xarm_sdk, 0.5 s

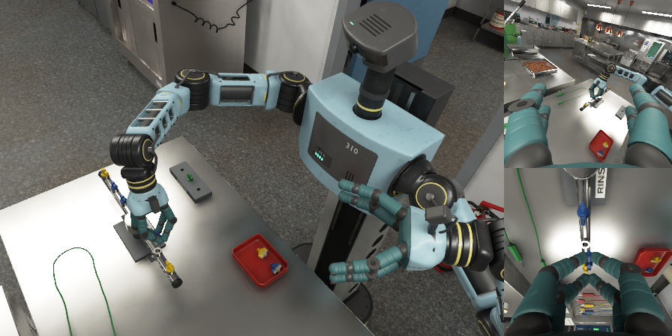R 567 -117 1001, 2 29 -96, -100 1 -2, 0, tips 18 -7 130, 19 10 131, -19 7 130, -19 -4 131. L 415 232 1291, 60 -78 -19, -74 -63 24, 112, tips 19 66 131, 19 -66 131, -19 -66 131, -19 66 131. Base. Camera 745 395 1738, -47 -53 -70, -79 61 6
right.set_servo_cartesian([567.4, -116.9, 1001.4, -178.8, 16.8, -90.3])
right.set_gripper_position(2)
right.move_thumb(18.4, -6.5, 130.4)
right.move_index(18.6, 9.9, 130.8)
right.move_middle(-18.6, 6.7, 130.4)
right.move_ring(-18.6, -3.8, 130.6)
left.set_servo_cartesian([414.5, 231.8, 1290.6, 129.1, -72.3, 0.1])
left.set_gripper_position(850)
left.move_thumb(18.6, 66.1, 131.0)
left.move_index(18.6, -66.1, 131.0)
left.move_middle(-18.6, -66.1, 131.0)
left.move_ring(-18.6, 66.2, 131.0)
base.move(0.0, 0.0, 0.0)

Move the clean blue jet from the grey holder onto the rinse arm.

right.set_servo_cartesian([576.0, -110.7, 979.9, -180.6, 19.3, -90.5])
right.set_gripper_position(0)
right.move_thumb(18.4, 5.1, 124.4)
right.move_index(18.6, -9.9, 120.8)
right.move_middle(-18.6, -10.5, 120.6)
right.move_ring(-18.6, 14.4, 120.4)
left.set_servo_cartesian([413.5, 231.4, 1291.0, 128.7, -72.4, 0.4])
